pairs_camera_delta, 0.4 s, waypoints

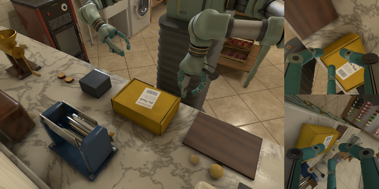R -89 -210 848, 69 72 6, 43 -35 -83, 34, tips 0 -25 147, 22 12 147, -22 12 146. L 168 -14 661, -7 79 61, -54 48 -69, 38, tips 0 27 146, 24 -14 147, -23 -13 146. Base. Camera 662, -3 -69 -72

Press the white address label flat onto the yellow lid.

R: position x=+0 y=+0 z=+0 grip=-1 thumb thumb_x=+0 thumb_y=+0 thumb_z=+0 index index_x=+0 index_y=+0 index_z=+0 middle middle_x=+0 middle_y=+1 middle_z=+0 | L: position x=+5 y=+2 z=-4 rotation rx=-0.1 ry=+0.1 rz=-0.2 grip=+1 thumb thumb_x=+0 thumb_y=+0 thumb_z=+1 index index_x=+0 index_y=+0 index_z=+0 middle middle_x=+0 middle_y=+0 middle_z=+0 | base forward=+0 left=+0 turn_left=+0.0
